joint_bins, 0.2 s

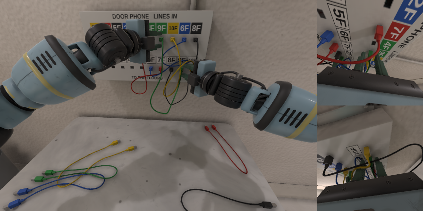R joints 124 35 -81 93 13 -31 -16, 747 -79 1060, 89 46 1, 1 0 -100, 28. L joints 127 23 -66 81 -141 35 133, 751 24 1165, 84 -54 0, 0 0 100, 28. Torso joints 281. Base. Head 2 31. Camera 242 3 1205, 86 3 -51, 3 -100 0

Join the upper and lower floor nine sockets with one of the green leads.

125 141 130 149 127 120 130 65 126 142 128 151 125 135 138 65 129 128 128 128 128 128
